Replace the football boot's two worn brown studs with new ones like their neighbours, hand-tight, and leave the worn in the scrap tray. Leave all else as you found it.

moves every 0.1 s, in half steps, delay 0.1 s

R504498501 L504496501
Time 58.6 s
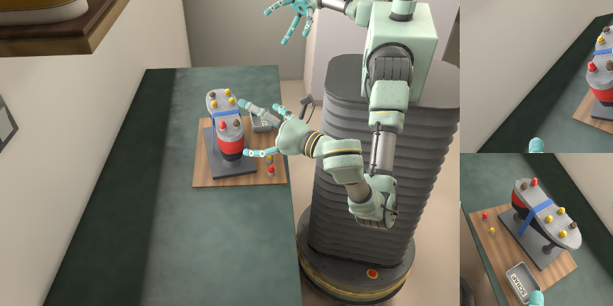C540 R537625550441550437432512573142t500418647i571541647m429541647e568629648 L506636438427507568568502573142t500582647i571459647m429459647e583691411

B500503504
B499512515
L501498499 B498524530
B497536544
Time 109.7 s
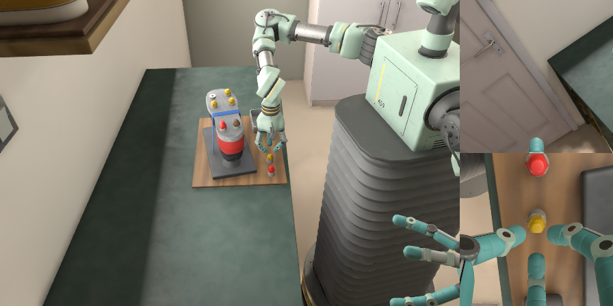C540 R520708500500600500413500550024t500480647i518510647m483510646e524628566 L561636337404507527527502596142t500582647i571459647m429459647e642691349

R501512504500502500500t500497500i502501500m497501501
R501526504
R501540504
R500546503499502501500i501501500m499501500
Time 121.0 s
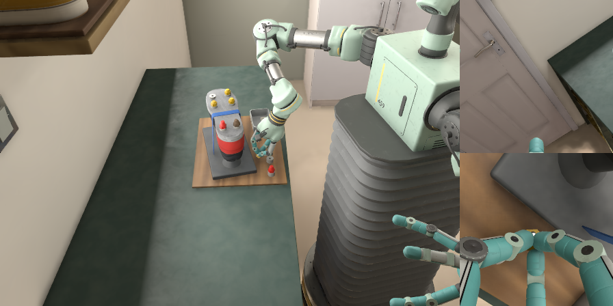C540 R512716504465593507465480591004t500489645i505502645m487506645e523636564 L561636337404507527527502596142t500582647i571459647m429459647e642691349

R513496538527476473500t500504498i491496495m508496496
R512500539528474471500
R513500541527474470500
R512500539525476469500
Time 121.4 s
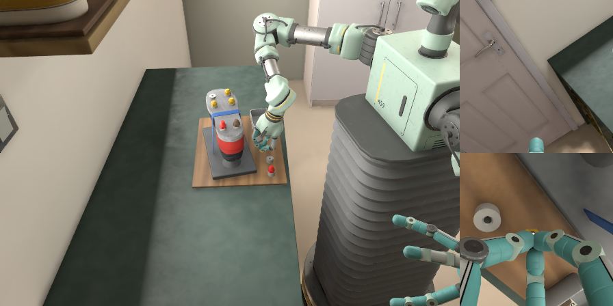C540 R514715510477596517449473582003t500490644i505501645m487506645e523631564 L561636337404507527527502596142t500582647i571459647m429459647e642691349

R512500537522478471500t500498501i498501499m501501500
R510500532520480474500
R510500527515482479500
R507500518510488484500t500501499i496499498m503499498
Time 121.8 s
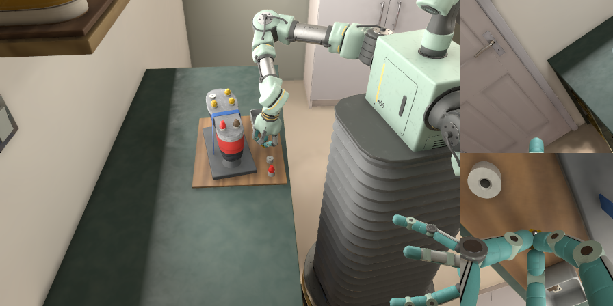C540 R516715515489596526437473572005t500488645i505502645m488507645e523627563 L561636337404507527527502596142t500582647i571459647m429459647e642691349

Rt500504498i493496496m507497497
R503498506t500505498i492496495m508496496
R501498504t500505498
Rt500499501i498501500m501500500
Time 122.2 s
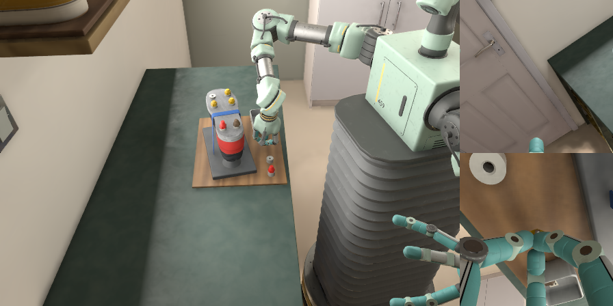C540 R517716517494595530431474568003t500489645i504501645m488506645e522626562 L561636337404507527527502596142t500582647i571459647m429459647e642691349

hold
hold
Rt500501499i496498497m503499498
Rt500505497i492496495m507496496
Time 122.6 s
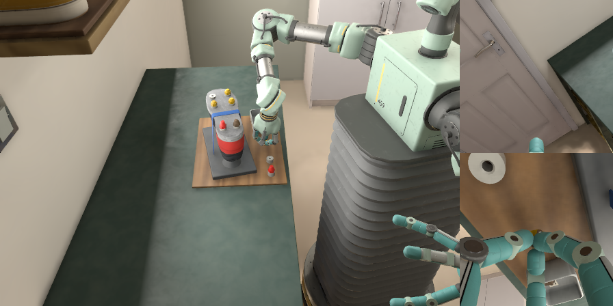C540 R517716517494595530431474568004t500488646i504502646m488507646e522626562 L561636337404507527527502596142t500582647i571459647m429459647e642691349

Ri492496494m508496495
Rt500501499i496499498m504499498
Rt500498501i499501500m501501500
hold
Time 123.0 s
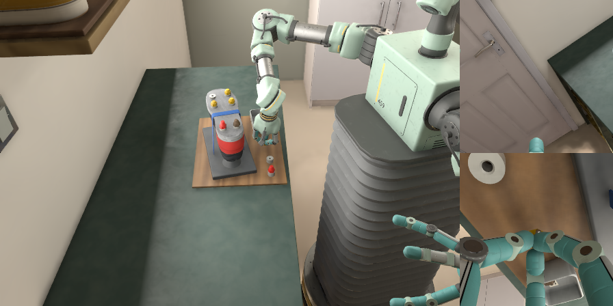C540 R517716517494595530431474568004t500489645i504501645m488506645e522626562 L561636337404507527527502596142t500582647i571459647m429459647e642691349

Ri498500499
Rt500503498i494497496m505498497
Rt500506497i492496494m508496495
Ri492496495
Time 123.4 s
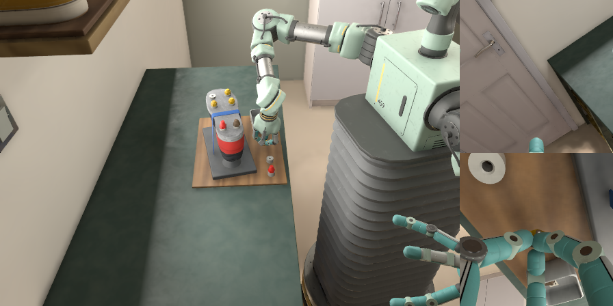C540 R517716517494595530431474568004t500488645i504501645m488507645e522626562 L561636337404507527527502596142t500582647i571459647m429459647e642691349

Rt500501500i496499498m504498498
Rt500499501i499501500m501500500
Rt500499501
hold
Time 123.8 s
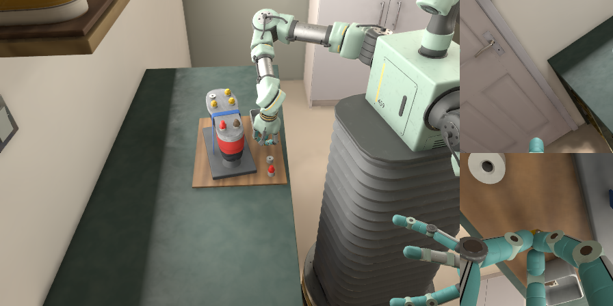C540 R517716517494595530431474568004t500488645i504502645m488506645e522626562 L561636337404507527527502596142t500582647i571459647m429459647e642691349

Rt500501499i496499498m503499498
Rt500505497i493496495m507497496
Ri492496495m508496496
Rt500505498
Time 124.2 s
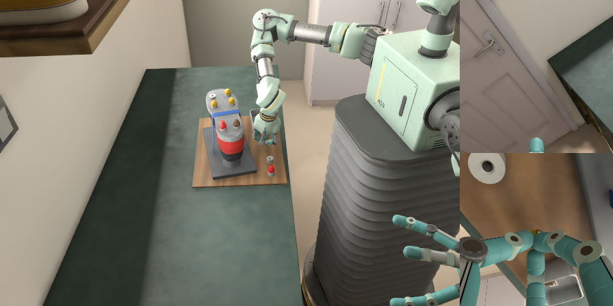C540 R517716517494595530431474568003t500489644i504501645m488506645e522626562 L561636337404507527527502596142t500582647i571459647m429459647e642691349

Rt500499501i498501500m501501500
Rm501501500
hold
Rt500502499i496498498m503499499
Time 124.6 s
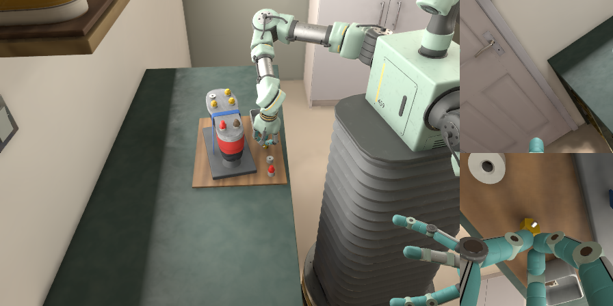C540 R517716517494595530431474568003t500488645i504502645m489506645e522626562 L561636337404507527527502596142t500582647i571459647m429459647e642691349

Rt500502502i500500502m500500502
Rm501499502
Rt500503501m501499501
Rt500506500i499499500m504498501
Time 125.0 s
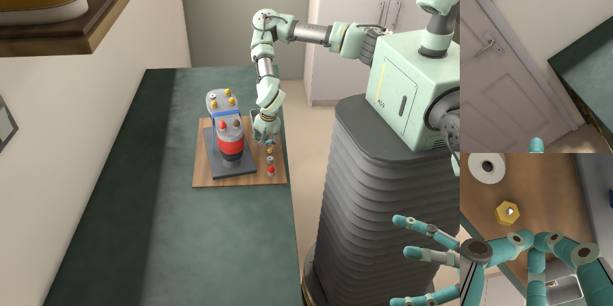C540 R517716517494595530431474568003t500490647i504503647m489506647e522626562 L561636337404507527527502596142t500582647i571459647m429459647e642691349

R510498501t500493499i511506499m495503500
R523502500t500488499i514507499m491505500
R541504498t500488499
R559508497
R565508496
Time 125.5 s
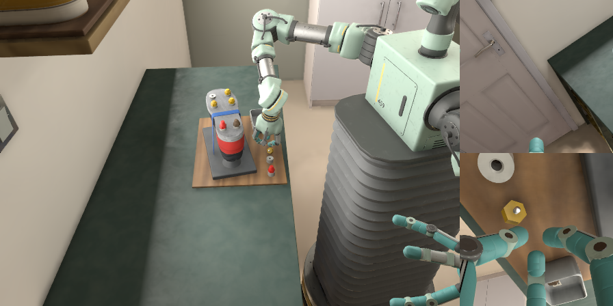C540 R519716517494595530431474568021t500481647i515509646m483509647e522627562 L561636337404507527527502596142t500582647i571459647m429459647e642691349

R561508495
R542504494
R521504493
R506502491
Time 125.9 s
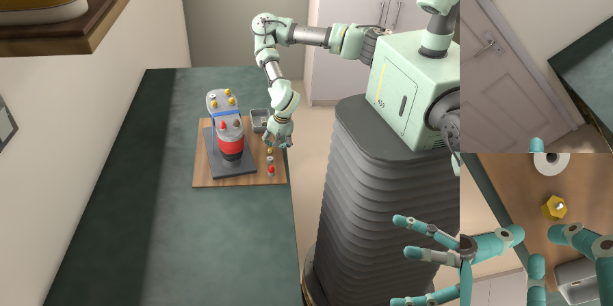C540 R529717516494595530431474568027t500478647i518510647m481511647e521629560 L562636337404507527527502596142t500582647i571459647m429459647e642691349

R494500492
R493498493
R494498494
R496498496
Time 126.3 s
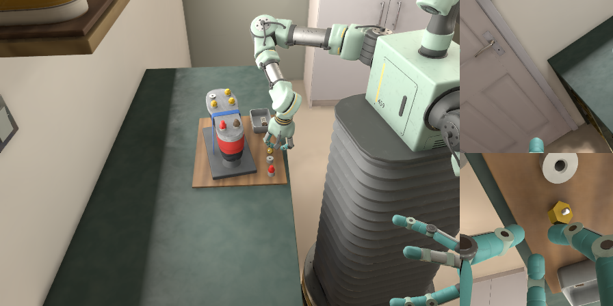C540 R529718514494595530431474568027t500478647i518510647m481511647e521630558 L561636337404507527527502596142t500582647i571459647m429459647e642691349

R496498496
hold
hold
R501494501i502500501
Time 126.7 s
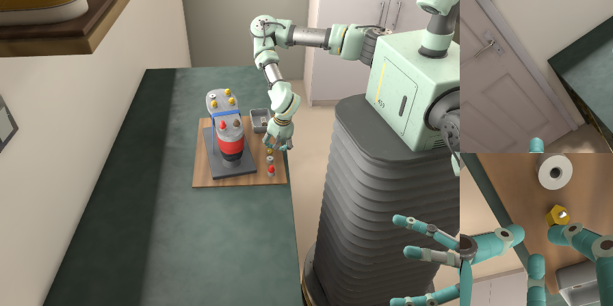C540 R528718513494595530431474568026t500478647i518511646m481511647e520630558 L561636337404507527527502596142t500582647i571459647m429459647e642691349

R504482504
R506470506
R507460510
R509464508
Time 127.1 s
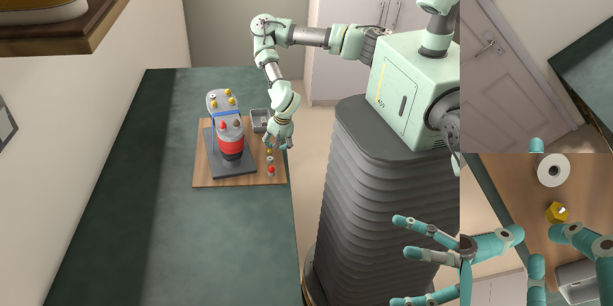C540 R528716514494595530431474568027t500478647i519511647m481511647e521628558 L561636337404507527527502596142t500582647i571459647m429459647e642691349

hold
R504488504
hold
hold
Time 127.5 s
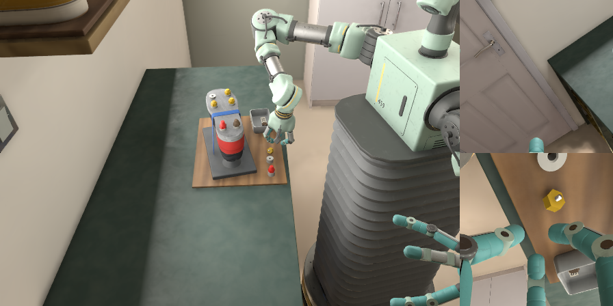C540 R529712514494595530431474568027t500478647i519511647m481511647e521625559 L562636337404507527527502596142t500582647i571459647m429459647e642691349

hold
R501512504
R503524506
R504534507
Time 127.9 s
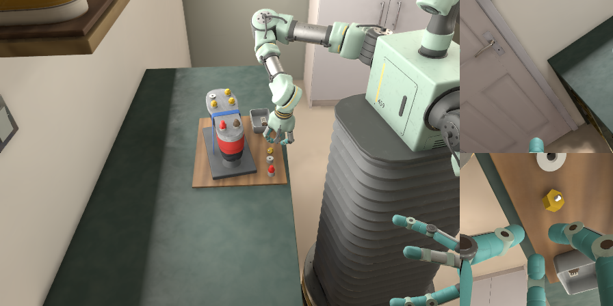C540 R529712514494595530431474568027t500478647i519511647m481511647e521625559 L561636337404507527527502596142t500582647i571459647m429459647e642691349

R507534507
R503526503
R499514499
R496506496
